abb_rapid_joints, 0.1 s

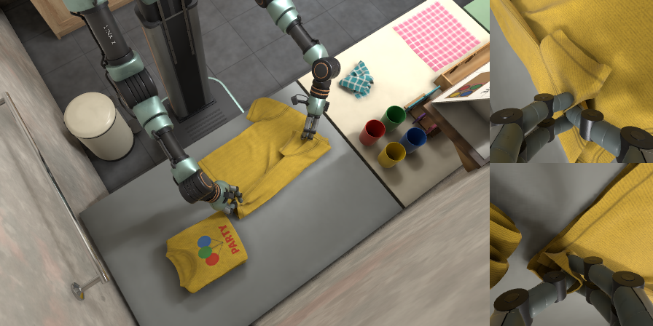R joints 22 2 59 27 -70 -145, 577 -167 43, 22 39 -89, -75 65 10, 0, tips 0 -2 144, 12 2 146, -12 4 148. L joints 2 5 81 41 -59 -58, 521 159 51, 43 -50 -76, -55 52 -65, 0, tips 0 4 142, 12 -6 145, -12 -4 144. Torso joints 848. Base. Camera 813 -303 1197, -27 19 -94, 56 83 1
T_ROB_R: MoveAbsJ [21.9,2.4,59.2,27.3,-69.9,-145.4], vmax, fine, tool0;
T_ROB_R: g_MoveTo 0.0;
T_ROB_R: Set_thumb [0.0,-1.8,144.2];
T_ROB_R: Set_index [11.5,1.9,146.2];
T_ROB_R: Set_middle [-11.5,4.0,147.7];
T_ROB_L: MoveAbsJ [1.7,5.4,80.8,41.3,-59.0,-58.2], vmax, fine, tool0;
T_ROB_L: g_MoveTo 0.0;
T_ROB_L: Set_thumb [0.0,3.8,141.9];
T_ROB_L: Set_index [11.5,-5.8,144.9];
T_ROB_L: Set_middle [-11.5,-4.0,144.3];
Set_torso [848.1];
Set_base [0.0,0.0,0.0];

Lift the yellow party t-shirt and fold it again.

T_ROB_R: MoveAbsJ [21.6,2.5,58.5,27.5,-69.0,-148.1], vmax, fine, tool0;
T_ROB_R: Set_thumb [0.0,20.0,130.4];
T_ROB_R: Set_index [11.5,-16.8,135.3];
T_ROB_R: Set_middle [-11.5,-17.8,135.6];
T_ROB_L: MoveAbsJ [0.9,5.2,79.2,42.7,-56.2,-62.3], vmax, fine, tool0;
T_ROB_L: Set_thumb [0.0,-12.7,132.0];
T_ROB_L: Set_index [11.5,9.7,136.8];
T_ROB_L: Set_middle [-11.5,9.3,137.7];
